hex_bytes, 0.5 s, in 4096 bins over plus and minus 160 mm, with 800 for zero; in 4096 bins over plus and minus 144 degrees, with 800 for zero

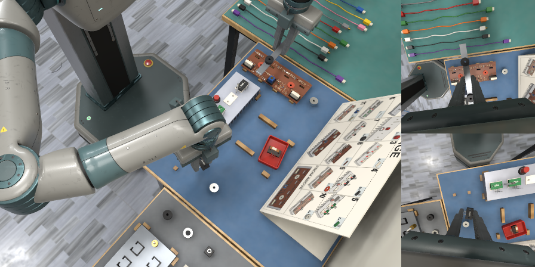R 6 848 286, 0 100 0, 85 0 53, 29. L 231 801 613, 0 100 0, 77 0 -64, 18. Base. Camera 920, 0 92 40, 100 0 0

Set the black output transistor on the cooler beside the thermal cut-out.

993A4E61C8047FF604CD5800800800800800800E1F800800800
